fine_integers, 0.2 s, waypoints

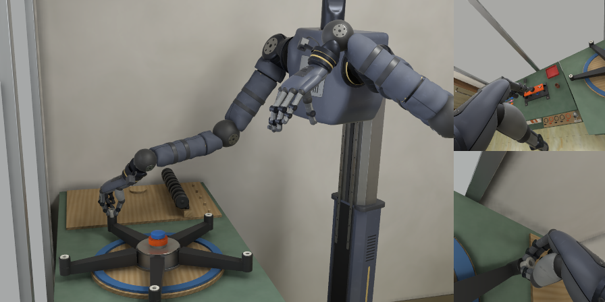R 643 -353 92, -1 -15 -99, 79 -61 8, 9, tips 15 33 124, 21 57 125, 4 57 125, -13 52 121, -28 54 109. L 440 330 509, 0 0 -100, -100 0 0, 96, tips 15 12 123, 21 -106 124, 4 -106 125, -13 -107 122, -28 -104 102. Base. Camera 1241 1353 796, -50 -82 -27, -86 52 2
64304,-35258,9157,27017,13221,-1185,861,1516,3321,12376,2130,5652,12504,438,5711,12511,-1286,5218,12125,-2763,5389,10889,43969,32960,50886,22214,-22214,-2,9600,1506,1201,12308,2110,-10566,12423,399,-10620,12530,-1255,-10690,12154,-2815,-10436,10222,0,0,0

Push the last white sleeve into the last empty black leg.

64339,-35175,9083,27015,13232,-1188,0,1580,4220,12111,2080,5139,12344,434,5270,12362,-1286,5213,12127,-2752,5427,10890,43971,32962,50881,22214,-22212,-2,9600,1503,1195,12310,2112,-10563,12425,399,-10616,12531,-1257,-10692,12153,-2816,-10434,10224,9,-1,0
